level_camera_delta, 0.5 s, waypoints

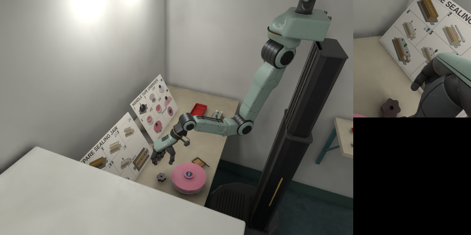R -47 936 839, 2 99 -12, -100 1 -7, 38, tips 20 17 149, 20 95 150, 8 52 89, -13 48 79. Camera 1052, 2 61 79, 100 -3 0

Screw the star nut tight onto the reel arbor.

R491564487514473504501t500500500i500500500m500500500r500500500
